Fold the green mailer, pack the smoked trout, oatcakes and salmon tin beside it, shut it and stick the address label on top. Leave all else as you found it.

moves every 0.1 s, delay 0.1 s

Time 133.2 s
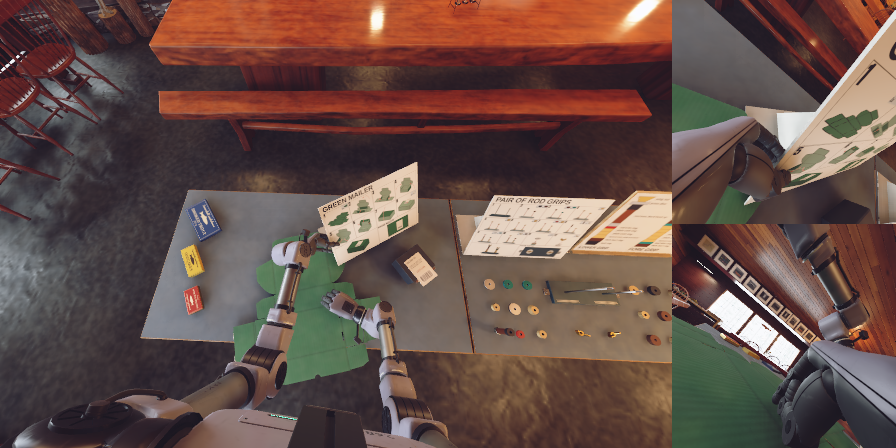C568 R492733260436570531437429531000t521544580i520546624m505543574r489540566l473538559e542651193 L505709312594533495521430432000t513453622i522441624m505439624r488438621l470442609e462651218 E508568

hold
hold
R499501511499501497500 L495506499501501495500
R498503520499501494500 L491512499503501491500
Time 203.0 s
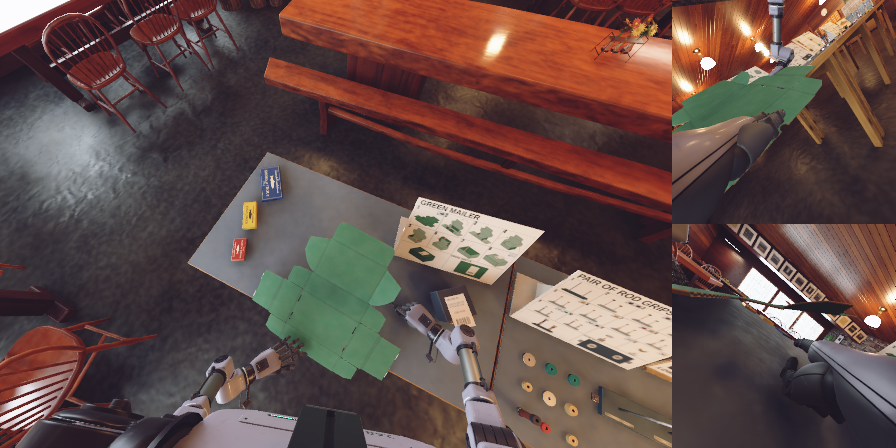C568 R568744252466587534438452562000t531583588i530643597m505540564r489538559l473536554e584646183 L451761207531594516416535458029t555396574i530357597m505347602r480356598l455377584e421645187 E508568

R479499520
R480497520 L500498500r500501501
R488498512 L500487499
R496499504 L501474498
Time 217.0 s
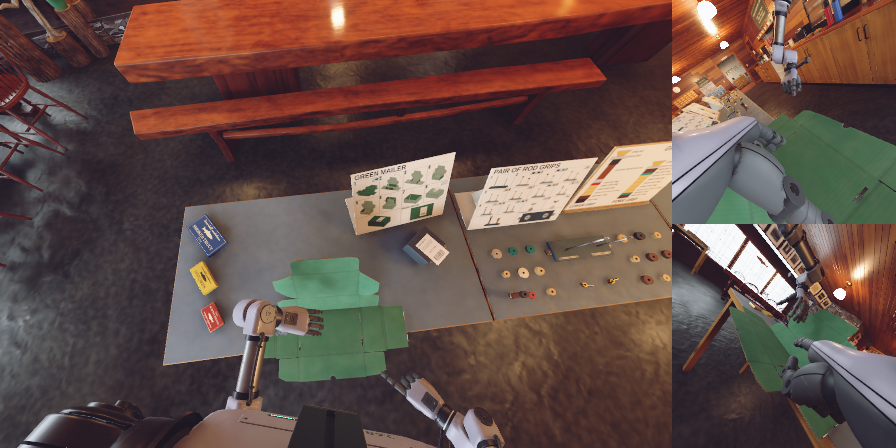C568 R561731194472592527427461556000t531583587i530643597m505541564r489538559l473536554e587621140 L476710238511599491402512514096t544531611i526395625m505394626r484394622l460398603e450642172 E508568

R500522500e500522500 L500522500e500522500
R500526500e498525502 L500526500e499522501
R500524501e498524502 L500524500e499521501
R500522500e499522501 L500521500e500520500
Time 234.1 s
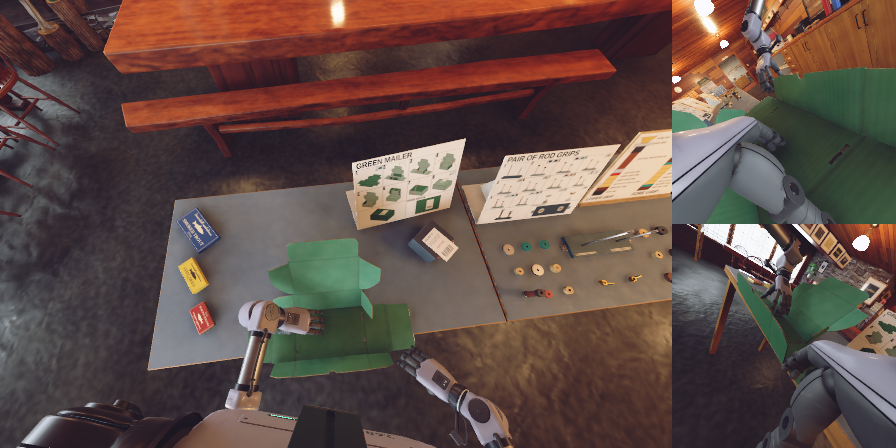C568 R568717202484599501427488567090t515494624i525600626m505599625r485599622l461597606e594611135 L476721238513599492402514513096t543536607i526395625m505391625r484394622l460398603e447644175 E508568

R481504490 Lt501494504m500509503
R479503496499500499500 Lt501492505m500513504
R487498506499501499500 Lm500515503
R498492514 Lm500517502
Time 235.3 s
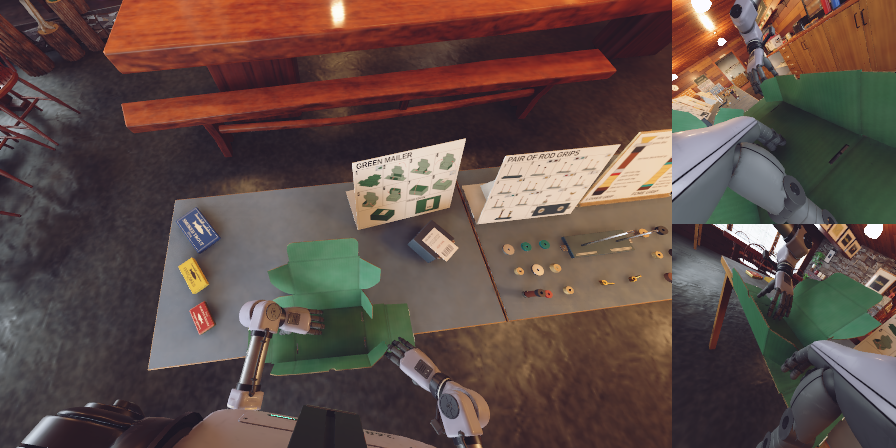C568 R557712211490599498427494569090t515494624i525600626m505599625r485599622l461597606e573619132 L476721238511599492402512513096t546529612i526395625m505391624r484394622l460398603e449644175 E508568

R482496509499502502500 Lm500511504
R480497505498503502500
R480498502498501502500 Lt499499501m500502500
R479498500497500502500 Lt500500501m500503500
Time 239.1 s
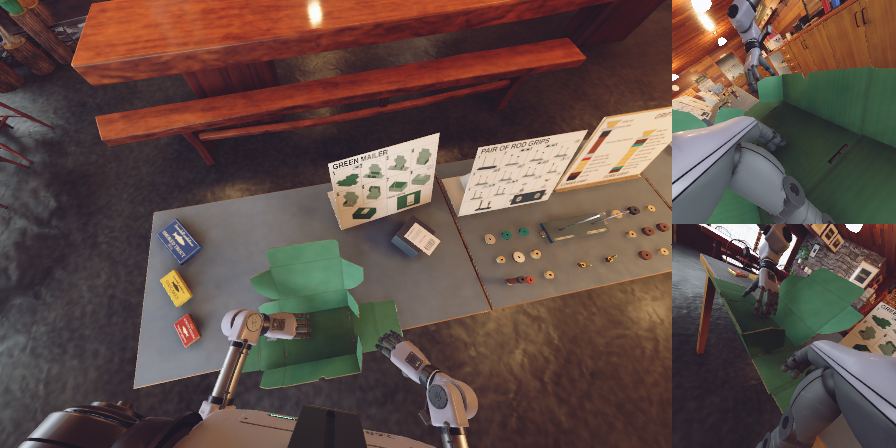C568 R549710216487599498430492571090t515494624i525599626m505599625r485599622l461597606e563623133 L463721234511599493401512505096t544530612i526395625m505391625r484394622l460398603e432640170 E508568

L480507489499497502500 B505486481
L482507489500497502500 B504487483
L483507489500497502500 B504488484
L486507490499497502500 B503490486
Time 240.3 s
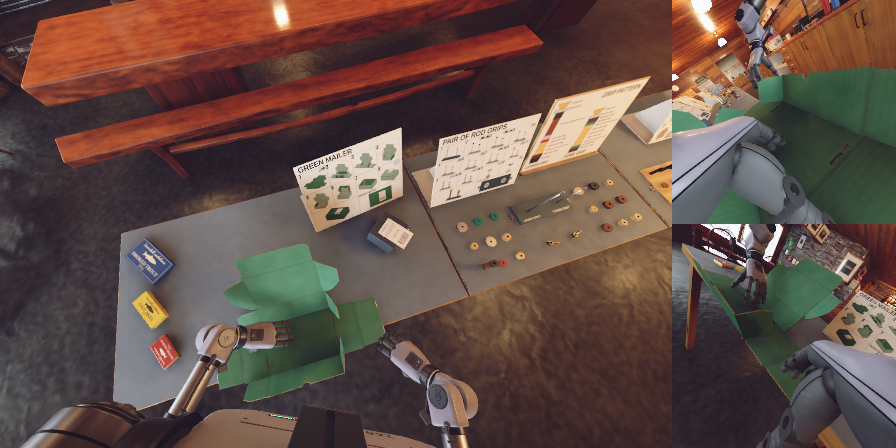C568 R550710216487599498430492571090t515494624i525599626m505599625r485599622l461597606e563623133 L450721227512599494401512496096t545530612i526395625m505392625r484394622l460398603e412631166 E508568

R508503492495507513500t500494499i501506499m500506500r499506500l499505497
R511504490494508516500m500507500r499506500 Lt499503498m500498499
R510506490494508516500i500503499 Lm500491497
R510507491494508516500m500502500l499504498 Lm500487496
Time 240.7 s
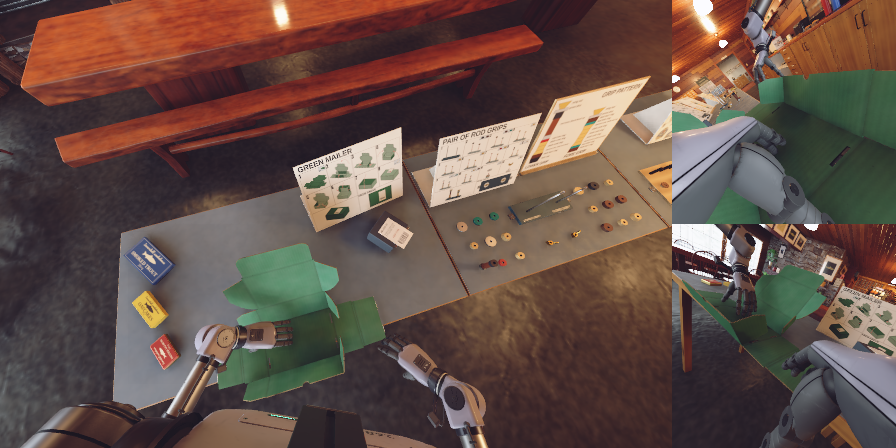C568 R552711213468595493439485578096t515489623i526604625m505606625r484605622l461598605e577621135 L450720227513599494401513496096t544531612i526395625m505398626r484394622l460398603e411630166 E508568

R509509491494509516500t500499500 Lt499502498m500489497
R509511492494509516500 Lt499501500m500500501
R507511493495508516500 Lt500498501m500506502
R506512493495508516500 Lt500498502
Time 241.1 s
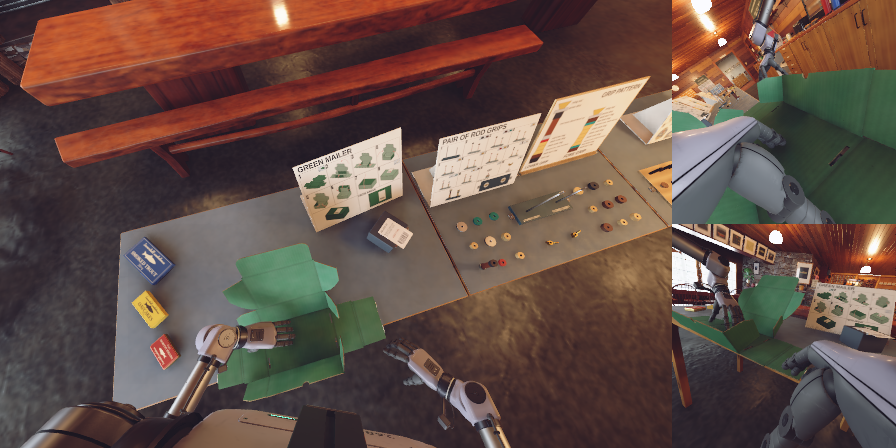C569 R555715209446584491454480586096t515488623i526605625m505607625r484606622l460602603e590620140 L450721227512599494401512496096t543533610i526395625m505388624r484394622l460398603e412631166 E508568

R504514494494508516500 Lt500498502m500504501
R502516495494508516500 Lt500497502
R500516496494509516500 Lt500496502m500502501
R498517496494509516500 Lt499500500
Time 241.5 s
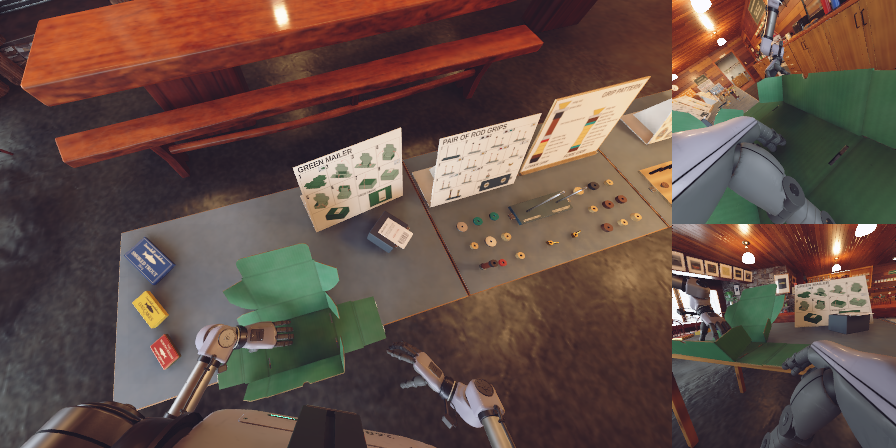C568 R556721206426567493471478593096t515488623i526605625m505607625r484606622l460602603e591626147 L450720227512599494401512496096t544530613i526395625m505393625r484394622l460398603e412631166 E508568

R496518497495508516500 Lt499502499
R493520498495508516500 Lt499505497m500501500
R491520499494507515500
R489518502494506513500 Lt499503497
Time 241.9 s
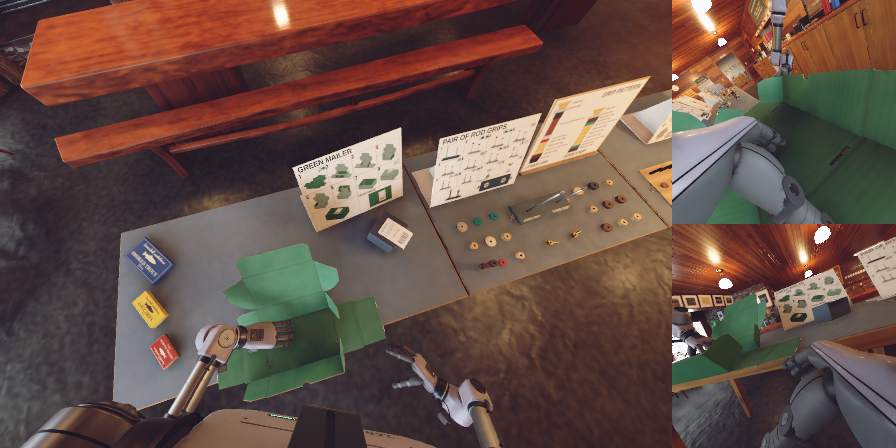C568 R553728205412547499489480597096t515488623i526605625m505607625r484606622l460602603e585637158 L450720227512599494401512496096t543532611i526395625m505394625r484394622l460398603e412631166 E508568

R489515506496505510500 Lt500501500
R491509512497503506500 Lt500499501
R493503518 Lm500501500
R495501520
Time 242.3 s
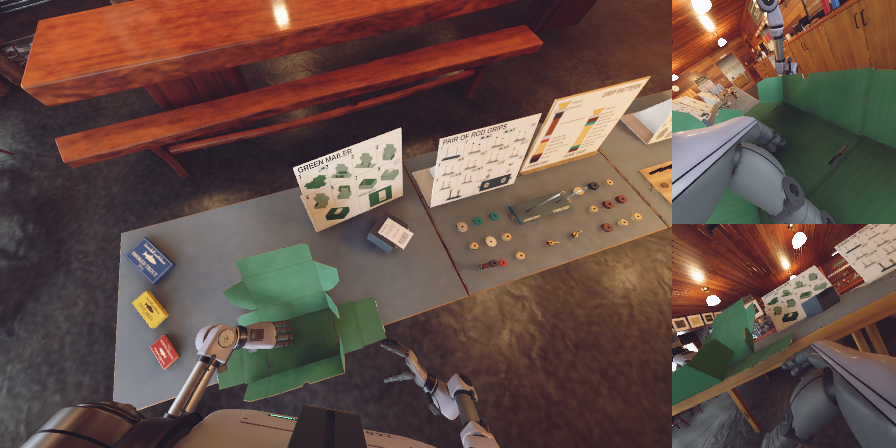C568 R548732210406534503498484599096t515488623i526605625m505607625r484606622l460602603e580645173 L450721227512599494401512496096t543532611i526395625m505393625r484394622l460398603e412631166 E508568

R496500519 L500501500t500499500
R497500513 Lt500499501m500500501
hold
hold
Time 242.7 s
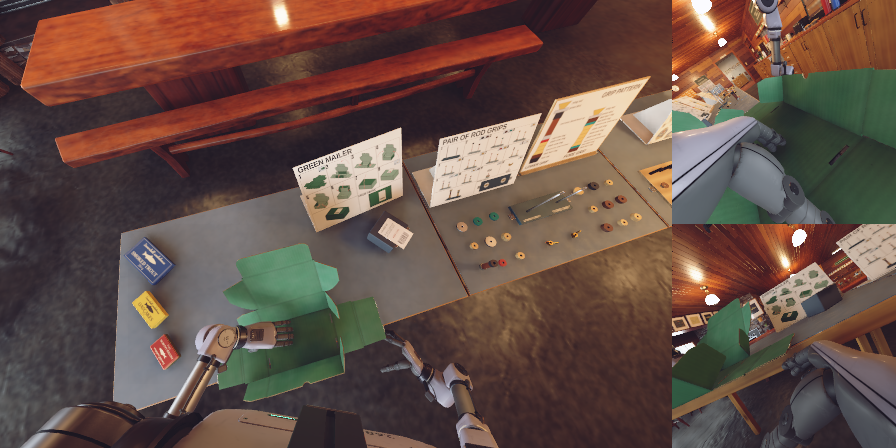C568 R546732217406535503497484599096t515488623i526605625m505607625r484606622l460602603e579646174 L450721227513599494401512496096t543532611i526395625m505393625r484394622l460398603e412631166 E508568

hold
R500490501t500503501i500498501m500498500r500499500l500499501
R499478502t500507502i499495501m500495500r500495500l501496502
R498474501501501500500t500510501i499491501m500491500r501492500l501494503
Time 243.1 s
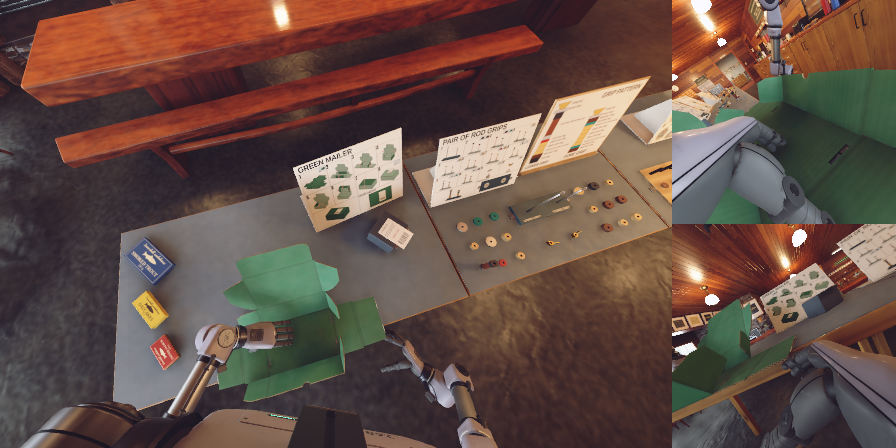C568 R546731217406535503497484599096t515488623i526604625m505606625r484606622l460602603e579645171 L449720227512599494401512496096t544530612i526395625m505393626r484394622l460398603e412631166 E508568

R496474502503502500500t500511501i499490500m500489500r501490500l502493504
R493475501504502501500t500510500i499490500m500489500r501489500
R491475500504503501500t500509499i499492499m500489500r501489500l501494503
R488478501505504501500t500504500i500499500m500499500r501494500l501495502
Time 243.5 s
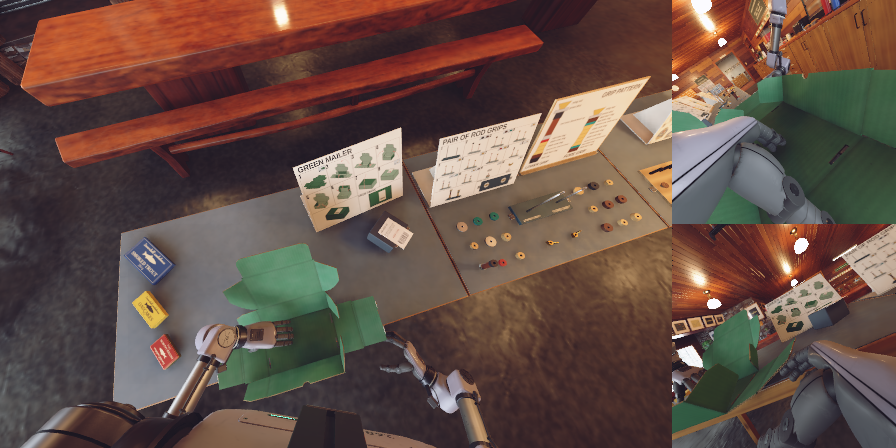C568 R544718218406535506499481598074t515502625i525591626m505593625r485593622l462593608e580638157 L449720227512599494401512496096t544530612i526395625m505393626r484394622l460398603e412631166 E508568

R485479500507504501500t501518499i499491500m500495500r500496500l501495501
R483481500508504501500t502533496i499483499m500490499l501496501
R481483499508504501500
R479485498509505501500t499489500i500504500m500499500r500498500l500499500
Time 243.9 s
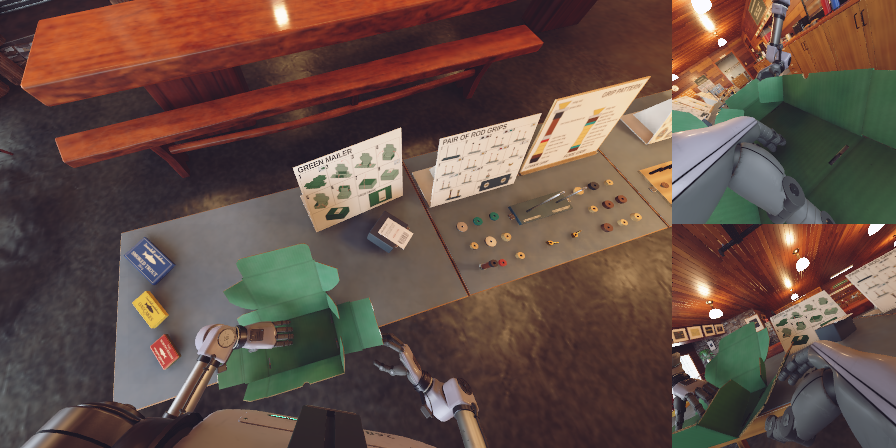C568 R537709218407533515505471596039t516526623i523578625m505584625r486587622l464587609e578634150 L449720227512599494401512496096t543530612i526395625m505393626r484394622l460398603e412631166 E508568

R477488496509505501500t498475502i501514500m500505500r500499500l500501500
R477491495509505501500i502517500l500501500
R476493493509505501500i501511499m500503500r500501500
R476496492509505501500t500497500i501507500l500499500
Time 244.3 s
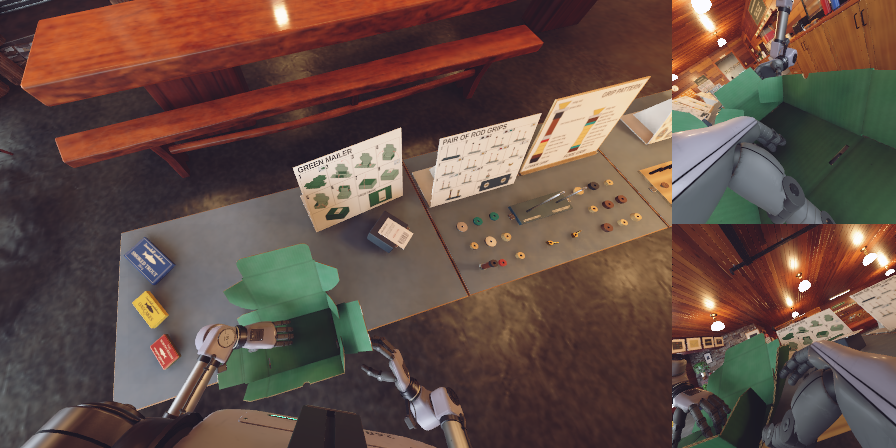C568 R527704217408529527513459590063t515509624i524588625m505586625r486586622l463588609e571633145 L449720227512599494401512496096t544530612i526395625m505393626r484394622l460398603e412631166 E508568

R475500491510505501500i500503500
R474503490510505502500
R476503491509504501500i500497500
R482499499509503500500i499495500
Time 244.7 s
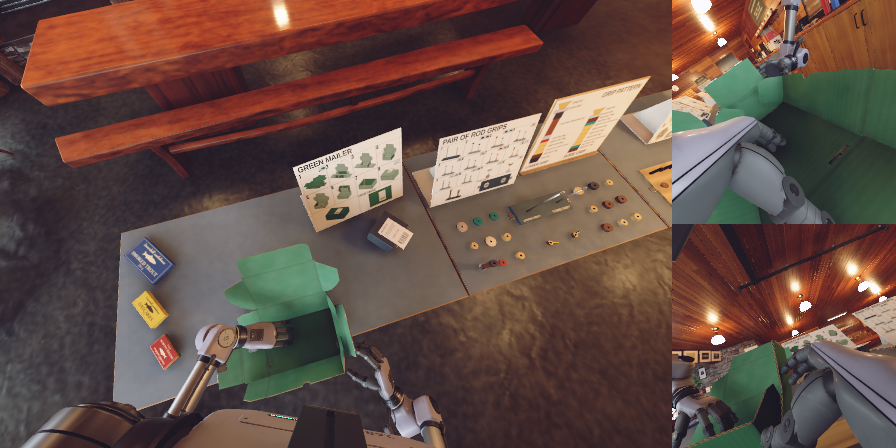C568 R516704213410523538521446582069t515507624i525595625m505587625r486587622l464587609e560635146 L449720227512599494401512496096t544530612i526395625m505393626r484394622l460398603e412631166 E508568

R488496508509501500500i499493500
R492492514509498499500i499494501
R493490515511496497500i500495501
R494492510512495494500
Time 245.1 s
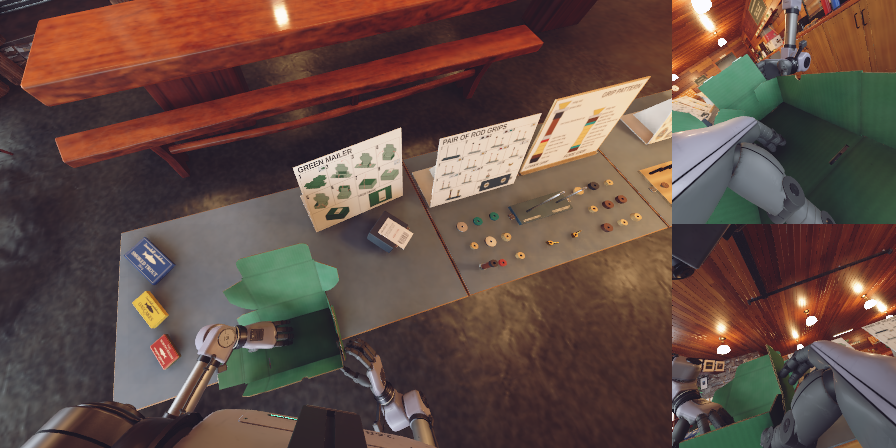C568 R512702216411518541521437574066t515506624i524588625m505587625r486587622l464587609e556638149 L450720227512599494401512496096t544530612i526395625m505393626r484394622l460398603e412631166 E508568

R495494504511494492500t501501500
R495495500509494489500i500499500
R495496499507494487500t501502500
R494497499505493486500
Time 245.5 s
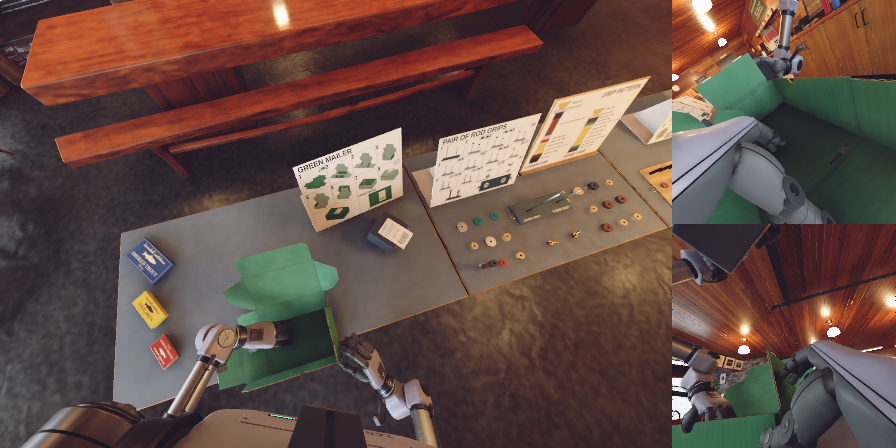C568 R509699218410525537504422563066t515505624i524585626m505587625r486587622l464587609e556639150 L450720227513599494401512496096t544530612i526395625m505393626r484394622l460398603e412631166 E508568

R494498499504493486500t500503500
R493498499504492486500i500501500
R493498499504492486500
R493498500503492486500t500503501
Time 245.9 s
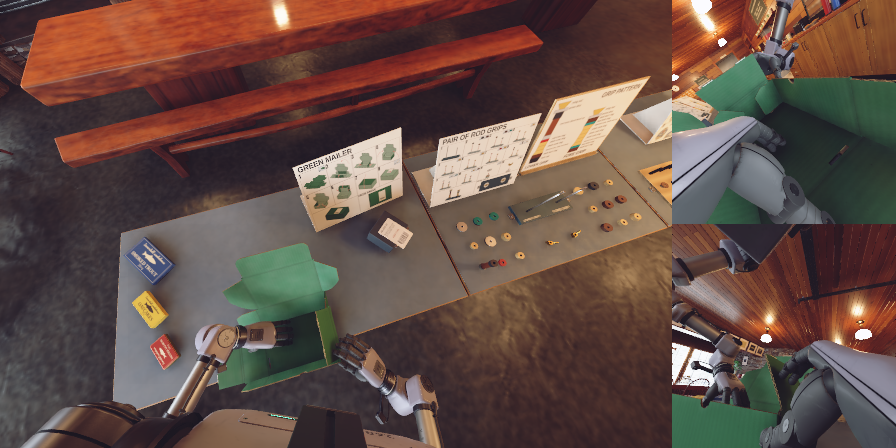C568 R507699218414542529481420557066t516506624i524586626m505587625r486587622l464587609e555635146 L450720227513599494401512496096t544530612i526395625m505393626r484394622l460398603e412631166 E508568

R493499499503491487500
R493499499502491487500
R493500500502491486500t500502500r500499500l500499500
R492501500501491486500t500506500i500497500m500499500r500496500l501496500
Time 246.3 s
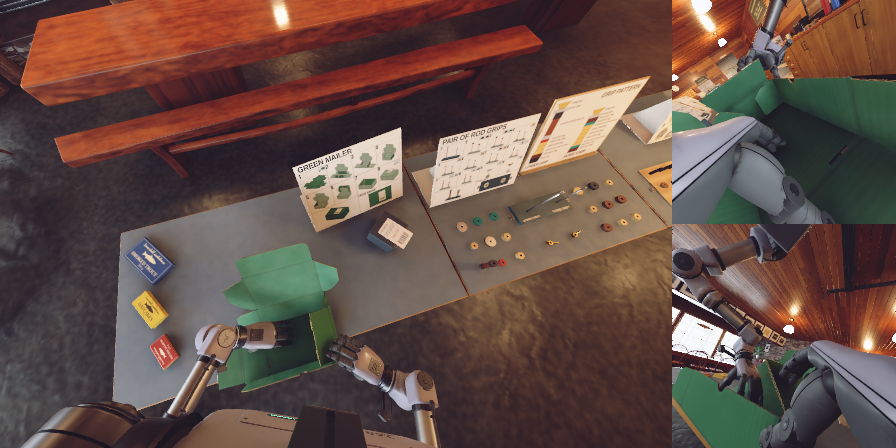C568 R504699217421558520457425550066t516506625i524587626m505587625r486587622l464587609e552633143 L450720227512599494401512496096t544531612i526395625m505393626r484394622l460398603e412631166 E508568

R493501500500491487500t499507500i500496500m500498500r500494500l501495500
R496501500500495492500t499508500i500496500
R498500500500498497500t499509500i500495500m500498500
Rt500510499i500494500m500497500r500498500l500499500
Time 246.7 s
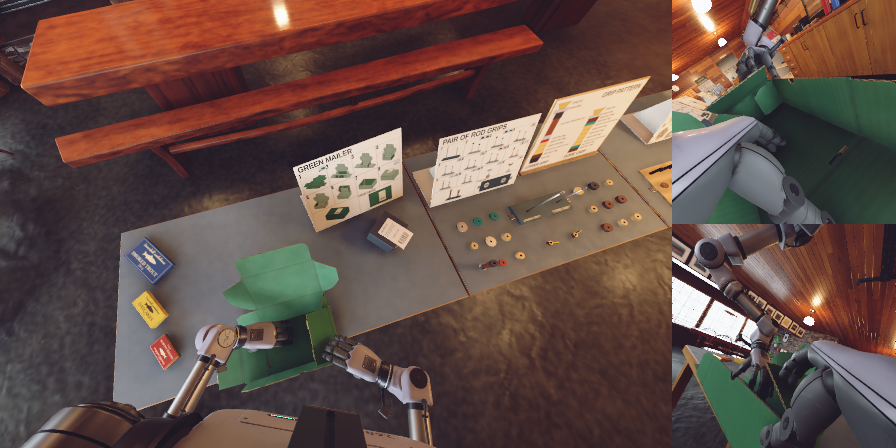C568 R503699217429569513442432545063t516508625i524586625m505586625r486582622l465582609e545632142 L449720227512599494401512496096t544531612i526395625m505393626r484394622l460398603e412631166 E508568

Rt500507499i500495500m500498500l500499500
Rt499505499m500498500r500498500l500498500
R499501500t499502500m500498500r500497500l501497500
Rt499501500i500497500
Ri500498500e500498503 Le504499502
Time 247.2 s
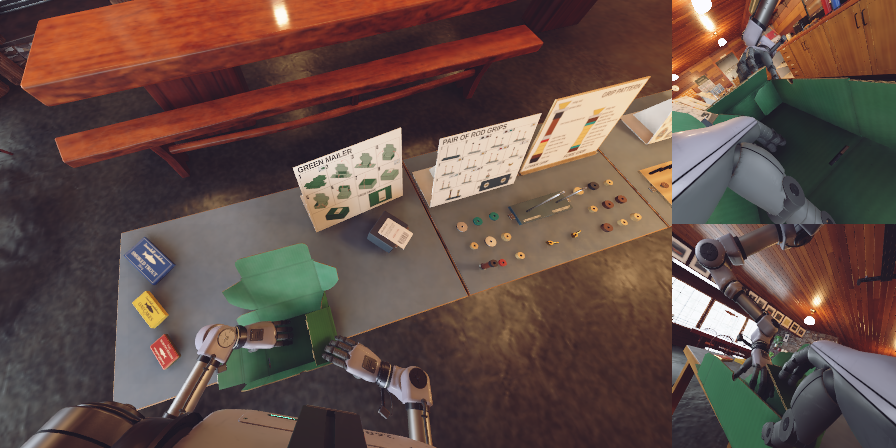C568 R503699217429569513442432545058t516511624i524584625m505584625r486579622l465579609e545632142 L449720227512599494401512496096t544531612i526395625m505393626r484394622l460398603e412631166 E508568

Rt499500500e500496505 L501502499e506497503
R500502500e501495506 Le507496504
Rm500499500e501494507 Lt499503498m500500499e507495505
Rt499500500i500499500e501492509 Le508493506
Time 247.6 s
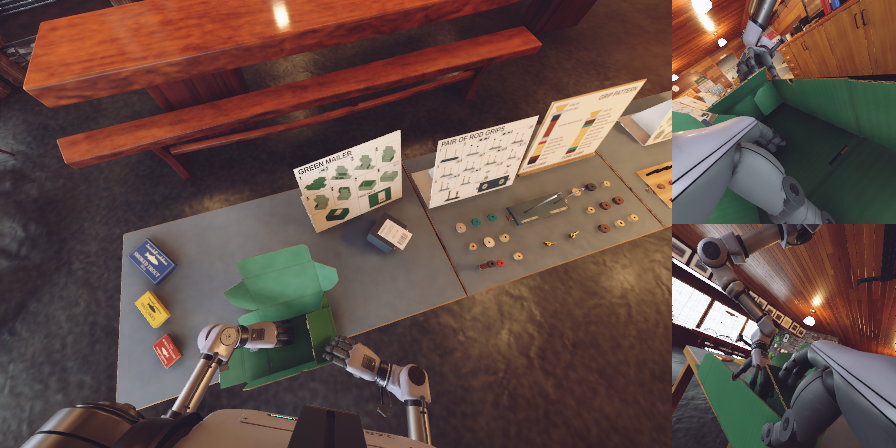C568 R503703217428569513442432545058t516510624i524584625m505584625r486578622l465578609e545633144 L450724227513599494401512496096t544531612i526395625m505393626r484394622l460398603e413633167 E508568

Re502491510 L500502500t499503498e509492508
Re502490511 Le509490509
Re502489512 Le509490509
Re502489513 Lt500499500m500501501e509489510
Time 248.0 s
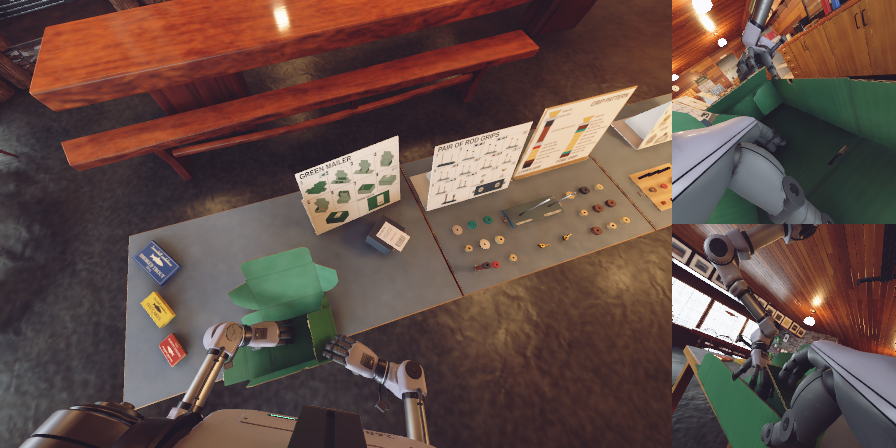C569 R503711217428569513442432544059t516510624i524584625m505584625r486578622l465578609e546637148 L450732227513599494401512496096t543534610i526395625m505393624r484394622l460398603e416636170 E508568

Re503489514 Lt500499501e509489511
Re503489514 Lt500497502m500501502e508489512
Re502489515 Lt500496503e508489512
Re502489515 Lt500496503m500502502e508489513
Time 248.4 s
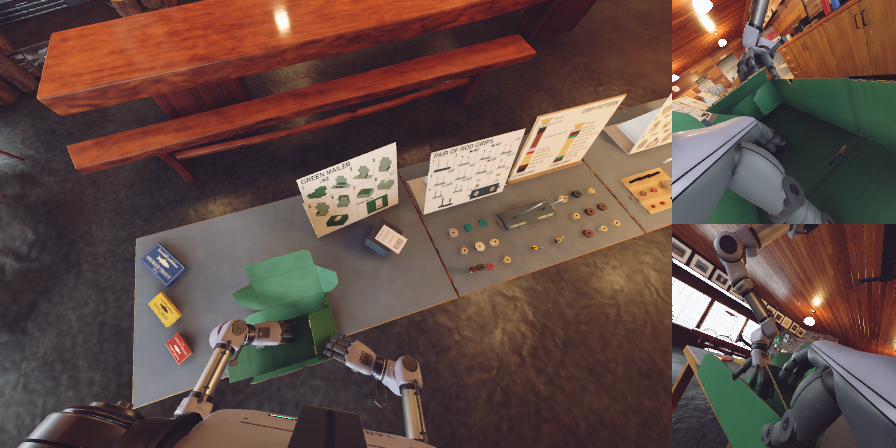C568 R503720217428569513442432544059t516510624i524584625m505584625r486578622l465578609e548641153 L449741227513599494401513496096t543533611i526395625m505393625r484394622l460398603e420640175 E508568

Re502489516 Lt500496503m500504501e508489513
Re502489517 Lt500498501e508489514
Re502490516 Le508490514
R500500500e502491514 Le506491512
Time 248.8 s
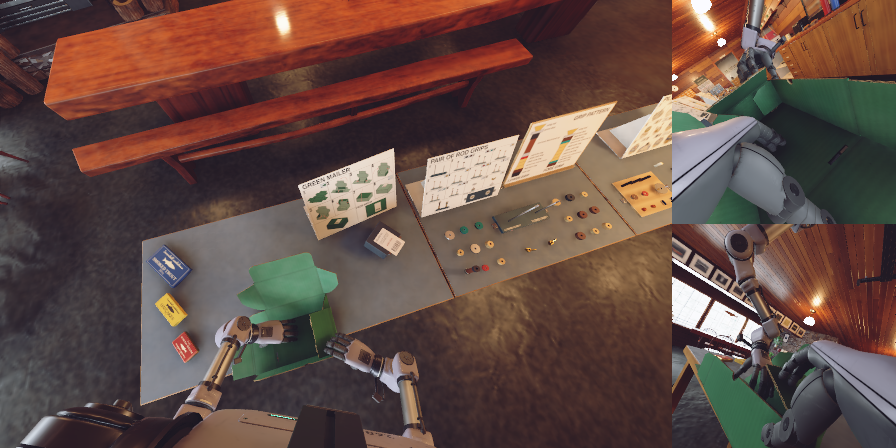C568 R503727217428569513442432544059t516510624i524584625m505584625r486578622l465578609e549644160 L449748227512599494401512496096t544529613i526395625m505392626r484394622l460398603e423643180 E508568

Re501493511 Lt499504498m500501499e505493510
Re501495509 L501501500t499503498e504495508
Lt499502499m500502499e503496505
Lt499504497m500502500
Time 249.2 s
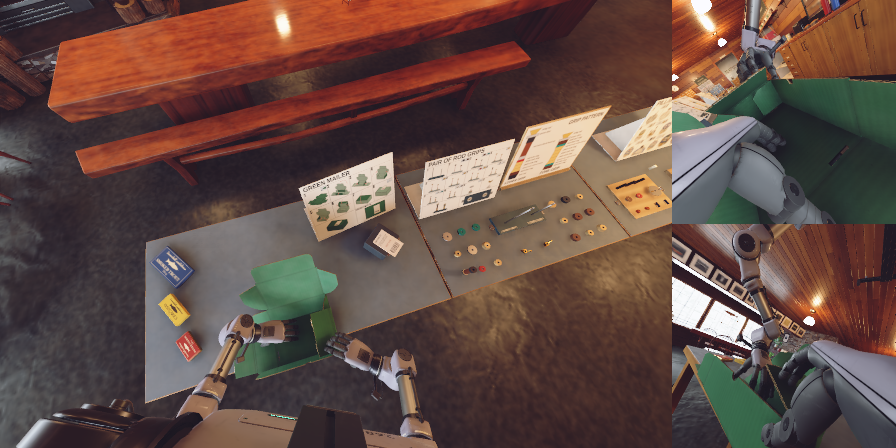C568 R503733217428569513442432544059t516510624i524584625m505584625r486578622l465578609e550647166 L450754227512599494401512496096t544532611i526395625m505394625r484394622l460398603e424645184 E508568

R499500500 Lt499503497
Lm500502502
Lt499501500
Lt500498502m500502503
Lt500498502
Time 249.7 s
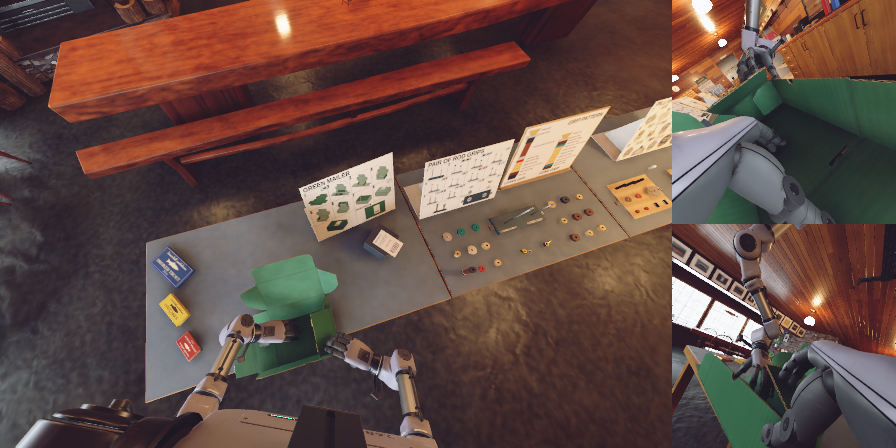C568 R503734217429569513442432544059t516510624i524584625m505584625r486578622l465578609e550647167 L450755227513599494401513496096t543535608i526395625m505394625r484394622l460398603e425645185 E508568

R500500500 L500501500m500501502
R502500500500501500500 L502501501t500499501m500501500 B500501503
R504500500 L505502502500501501500m500500499 B499503506
R506501500500502499500 L507502504500502501500m500500497 B498504509
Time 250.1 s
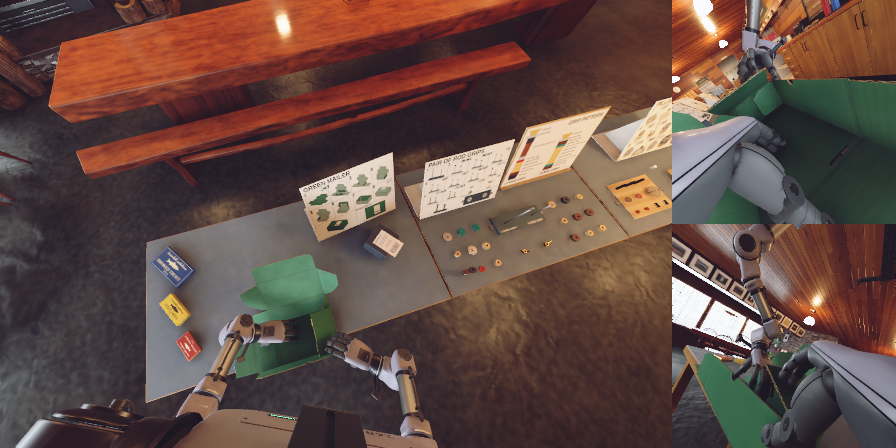C568 R503733217428569513442432545059t516510624i524584625m505584625r486578622l465578609e551647166 L450754227513599494401513496096t543533610i526395625m505394627r484394622l460398603e424645185 E508568

R507501500 L508501505499502501500t500499501m500499497 B498505511
R509500500500502500500 L511501506499503501500 B498506514
R510500500500503500500t500498500i500502500m500503500r499509500l498509500 L513500507500504500500t500499501 B498508516
R511501500500504500500t500501500i500499500m500499500r500499500l500499500 L514500507500504500500m500500501 B497509518
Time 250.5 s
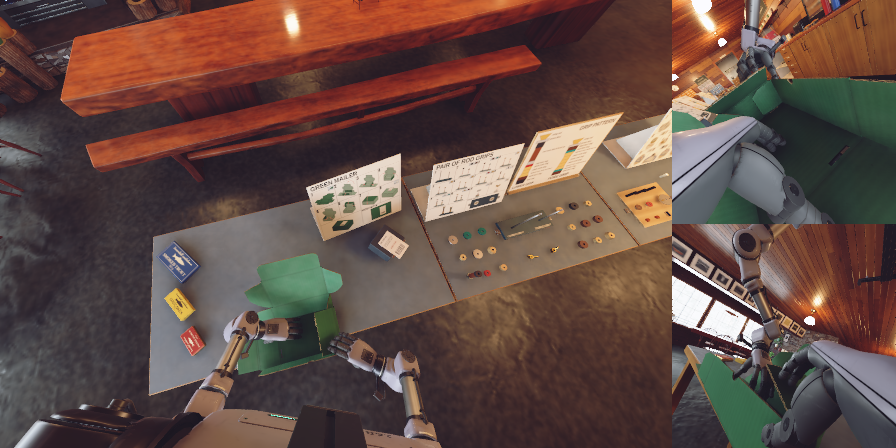C568 R506733217429569515444432546059t515510624i524584625m505584625r486578622l465578609e553646165 L453755229512599493401512500096t544532611i526395625m505394623r484394622l460398603e428647187 E508568

R512501500500504500500t500498500i500502500m500503500r499506500l500501500 L515500508500504500500t499501500m500500502 B497509520
R513500499500504500500r500504499l499504500 L516500507501504499500t499502498 B497509521
R514500499500505499500r500501500l500499500 L518501508501504499500t499504497m500501502 B497510522
R513500499500505500500r500503500l499504500 L518501508500504500500m500501502 B496510523
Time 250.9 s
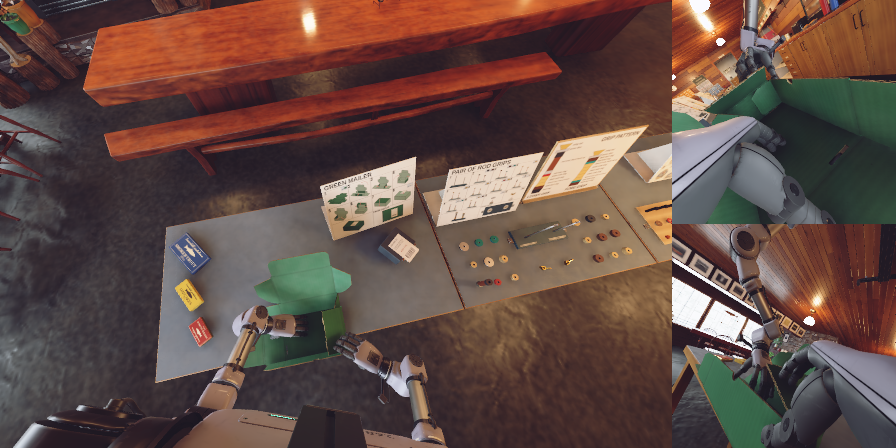C568 R512733217430569519447432550062t515508624i524586625m505586625r486584622l465582610e557646164 L460755232512599493401512506096t544531612i526395625m505394625r484394622l460398603e433648189 E508568

R513501499500505500500t500499500i500501500r500502500l500502499 L517501508500504500500 B496510523
R514501499500504500500l499505499 L517501507500504500500 B497510522
R513500498500504500500 L516501506500504501500t500499501m500501501 B497510521
R512500499500504500500l500501500 L516501506500504501500m500502500 B497510521
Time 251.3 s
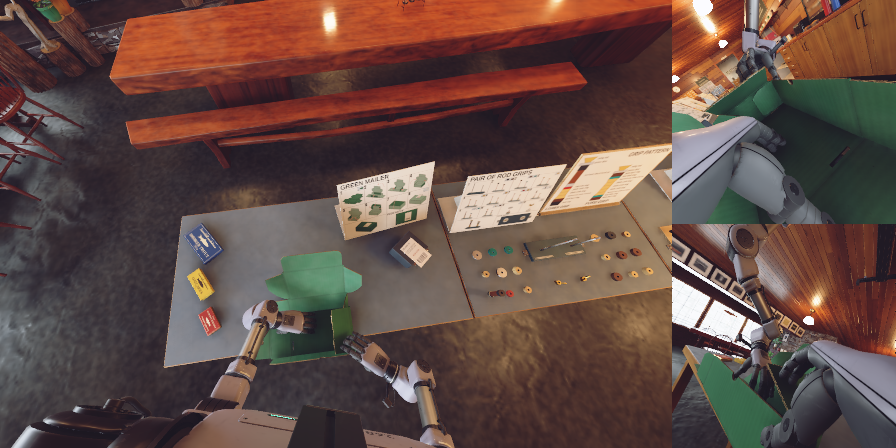C569 R518734216432569524450432554064t515507624i524587625m505587625r486586622l464586609e561645162 L467754236512599492402513512096t543534609i526395625m505393626r484394622l460398603e440650193 E508568

R511500498499504500500 L514501505500504501500m500501499 B497509519
R510500499500503499500 L513501505500504501500t500499501m500502498 B497507517
R508501498500503499500 L511501504500503501500t500498502m500502498 B498506515
R507501498 L510501503500502501500t500497502 B498506513
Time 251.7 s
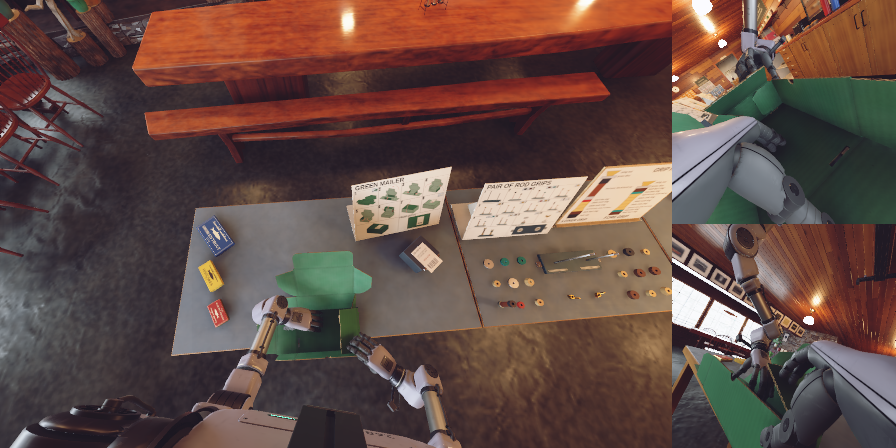C568 R523733216433569528454432557065t515507624i524587625m505587625r486587622l464587609e564644161 L474755238511599491403513518096t543533610i526395625m505394625r484394622l460398603e445651196 E508568

R505501499500502500500 L507500502500502500500t500498502 B499505509
R504500499 L506501500t499501499m500500501 B499503507
R502500500 L503501501t499503498m500499502
Ri500499501 Lt499505497
